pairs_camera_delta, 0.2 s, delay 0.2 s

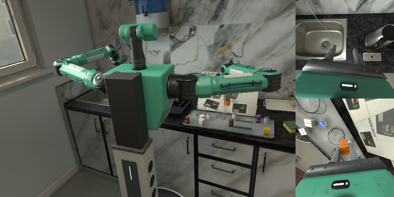R 545 -4 1522, 10 91 39, 77 -32 55, 28. L -210 -256 1823, 32 51 80, 81 30 -51, 56. Base. Camera 804, -10 -91 -39

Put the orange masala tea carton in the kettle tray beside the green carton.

R: position x=-72 y=-19 z=+75 rotation rx=-0.4 ry=-5.4 rz=-2.2 grip=-3 | L: position x=+0 y=+0 z=+0 | base forward=+0 left=+0 turn_left=+0.0
